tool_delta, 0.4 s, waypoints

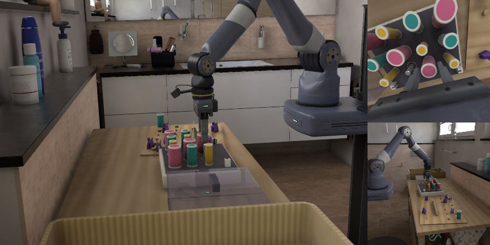R 51 365 1355, 0 100 1, -10 -1 99, 46. Base. Camera 1256, -1 23 97, 100 3 0

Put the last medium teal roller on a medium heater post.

R501507464500501500500 B500500500
